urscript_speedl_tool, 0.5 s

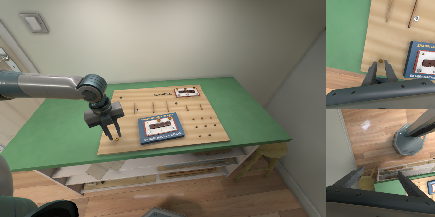R 544 225 99, 0 100 0, -98 0 22, 128. L -218 495 332, 0 100 0, 89 0 46, 28. Base. Head 12 44. Camera 544, 0 70 71, 100 0 0

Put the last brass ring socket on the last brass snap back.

speedl(in_tool([-0.001, 0.000, 0.000, 0.00, 0.00, 0.00]), a=5) # right
rq_move(0) # right
speedl(in_tool([0.001, 0.001, 0.036, 0.00, 0.00, -0.02]), a=5) # left
rq_move(198) # left
set_base([0.000, 0.000, 0.000])
set_head([0.00, 0.00])
